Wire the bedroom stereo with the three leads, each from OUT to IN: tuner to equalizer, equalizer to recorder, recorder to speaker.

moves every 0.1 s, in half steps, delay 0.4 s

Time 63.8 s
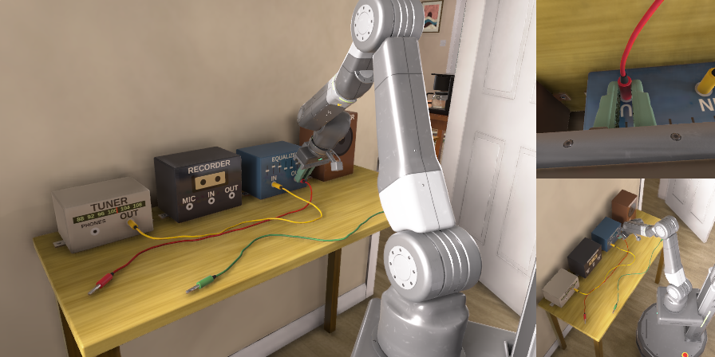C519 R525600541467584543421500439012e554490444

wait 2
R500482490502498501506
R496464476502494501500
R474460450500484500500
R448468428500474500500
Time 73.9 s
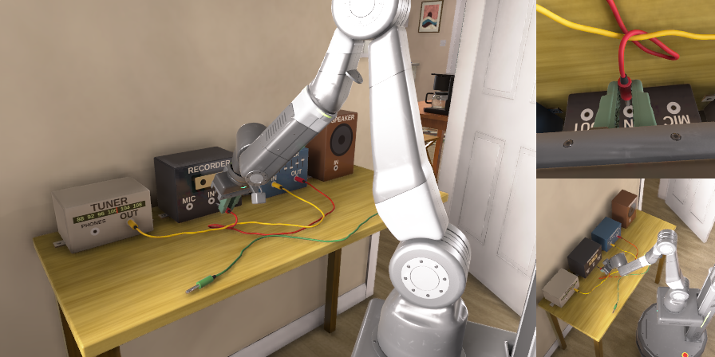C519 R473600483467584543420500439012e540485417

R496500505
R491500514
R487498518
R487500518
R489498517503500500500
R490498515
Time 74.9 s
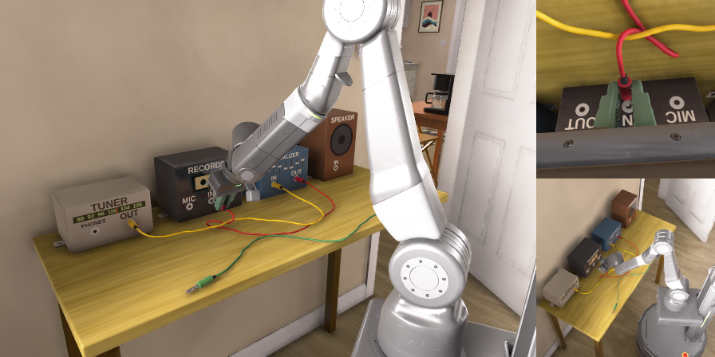C519 R470600488467583544421501439012e537486419

R480498527
R480498527
R475498534
R470498540
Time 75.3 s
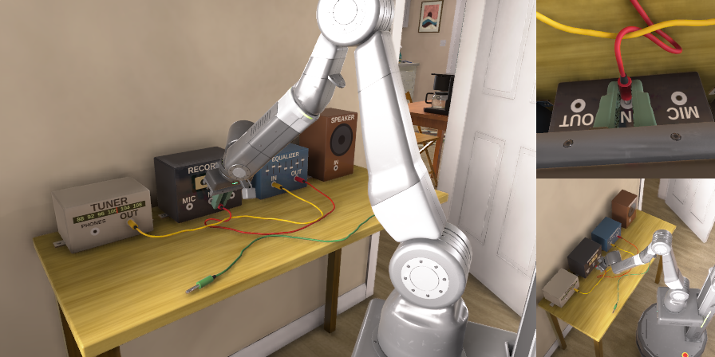C519 R467600491467584543421501439012e535487421

R468498541
R475500534
R487498518
R497498503
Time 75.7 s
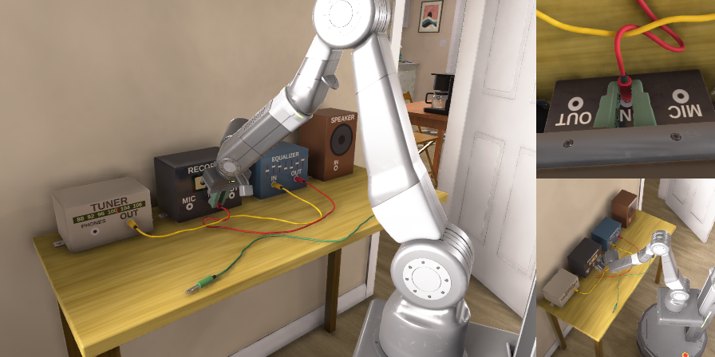C519 R466600492469585542421501439012e533488422

R503498497
R505498497
R504498498
hold
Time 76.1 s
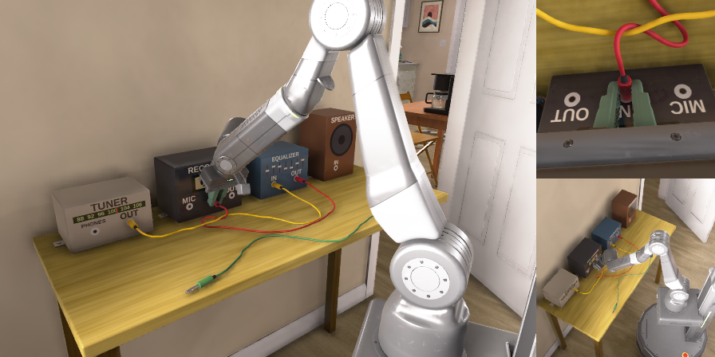C519 R465600494468585542421501439012e532489423

hold
R501498498500500500518
R500500500
hold
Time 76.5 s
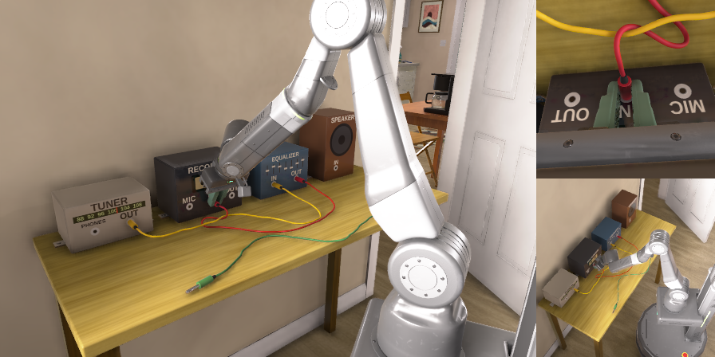C519 R465600494467583544421500439012e533488423

R500500500
hold
hold
hold
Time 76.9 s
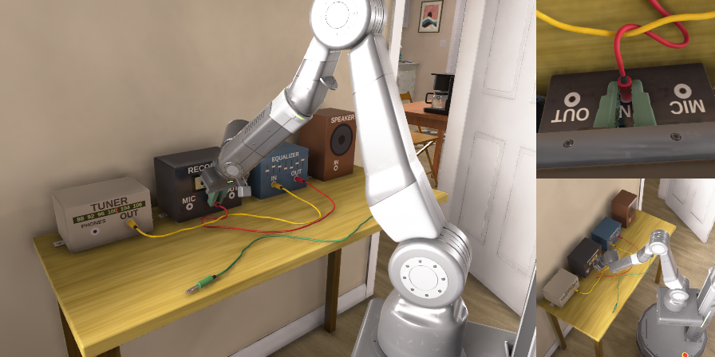C519 R465600494467583544421500439012e533489423

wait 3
R501498498
hold
hold
R505482488500500500506
R509466476500496500500
R512460448500484500500
R513466422500474500500
R509474417500468500500
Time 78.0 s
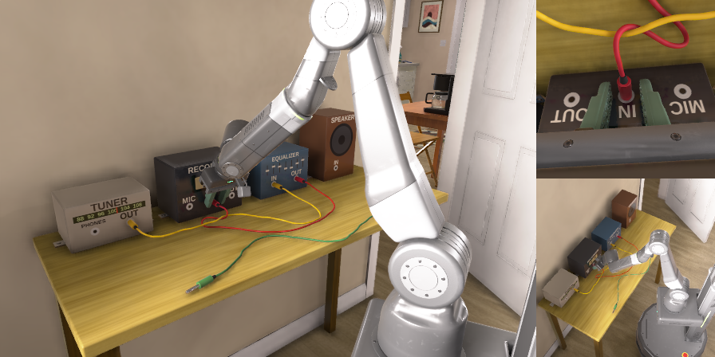C519 R465600494467583544421501439030e533489423

R507486425498464499500
R505494437498464499500
R505498444498464499500
R505500447498464499500
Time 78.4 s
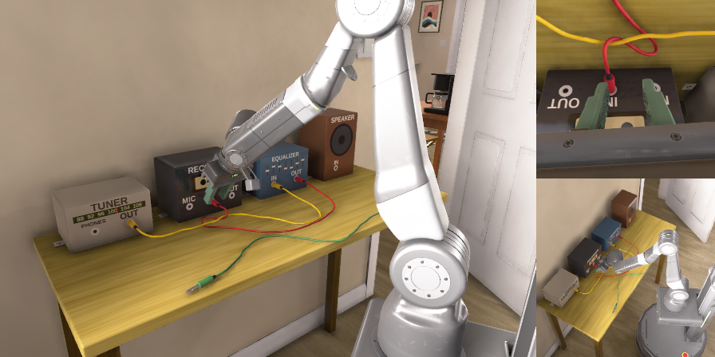C519 R467592482461583539430501429036e541484415

R504500449498464499500
R504500449498462499500
R504498449498462499500
R505498447500464500500
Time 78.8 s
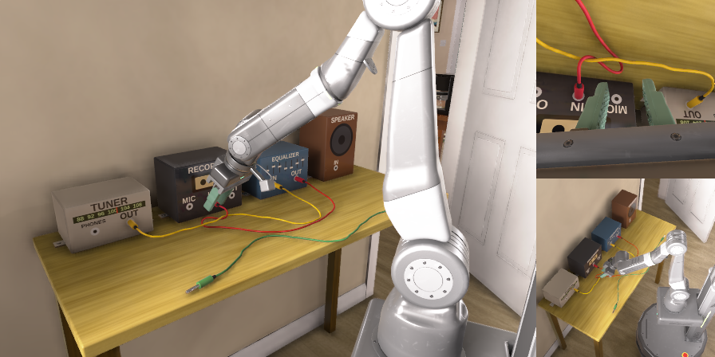C519 R468591468453584527451500413036e549482409

R503498446500464500500
R505500447500462500500
R507500448500462497500
R507500448500464497500
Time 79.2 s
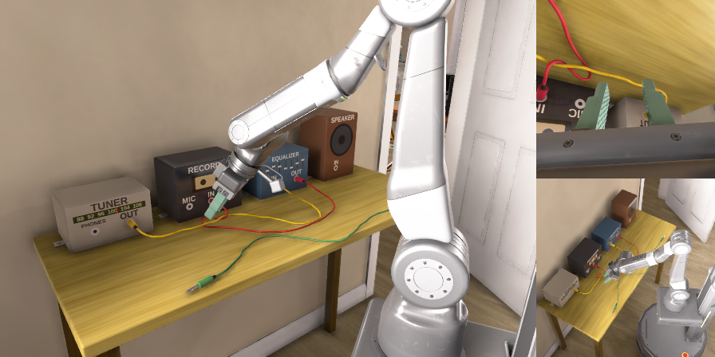C519 R469591457448584513476500403036e554481407

R507498448500464500500
R507500448500464500500
R507500448498464499500
R508502447498464499500
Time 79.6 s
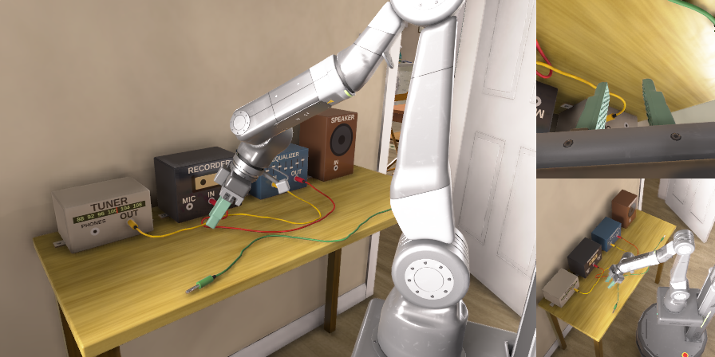C519 R470591446447585498504500400036e557480405

R508506444501464498500
R510516438501464498500
R510526435498466499500
R509526442498472499500
